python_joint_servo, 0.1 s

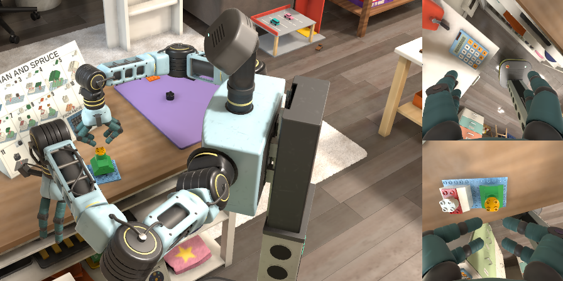R joints 76 30 -74 90 -96 98 24, 485 -89 140, -7 8 -99, -82 -57 1, 27, tips 18 -21 109, 19 22 109, -19 21 109, -19 -21 109. L joints 151 77 -129 120 111 -102 131, 369 324 287, 0 0 -100, 0 -100 0, 112, tips 19 66 131, 19 -66 131, -19 -66 131, -19 66 131. Torso joints 639. Base. Camera -160 1095 1231, 19 -75 -63, -96 -27 3
right.servo_j([1.334, 0.520, -1.284, 1.579, -1.670, 1.702, 0.424])
right.gripper.move(0.027)
right.move_thumb(0.018, -0.021, 0.109)
right.move_index(0.019, 0.022, 0.109)
right.move_middle(-0.019, 0.021, 0.109)
right.move_ring(-0.019, -0.021, 0.109)
left.servo_j([2.643, 1.336, -2.252, 2.094, 1.946, -1.783, 2.288])
left.gripper.move(0.112)
left.move_thumb(0.019, 0.066, 0.131)
left.move_index(0.019, -0.066, 0.131)
left.move_middle(-0.019, -0.066, 0.131)
left.move_ring(-0.019, 0.066, 0.131)
torso.move(0.639)
base.move(0.000, 0.000, 0.000)

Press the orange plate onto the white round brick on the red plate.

right.servo_j([1.347, 0.514, -1.277, 1.572, -1.657, 1.719, 0.425])
right.move_thumb(0.018, -0.022, 0.109)
right.move_middle(-0.019, 0.021, 0.108)
